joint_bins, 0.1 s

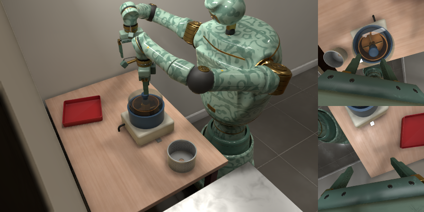R joints 121 80 -84 122 -127 140 95, 381 -371 1044, -1 0 -100, 97 -23 0, 110. L joints 114 -8 -86 74 141 -117 90, 452 -115 1012, -1 0 -100, -53 -85 1, 56. Torso joints 244. Base. Camera 877 724 1695, -38 -66 -65, -85 52 -3

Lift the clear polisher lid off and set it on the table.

128 128 128 128 128 128 128 255 127 128 128 128 127 128 127 131 128 128 128 128
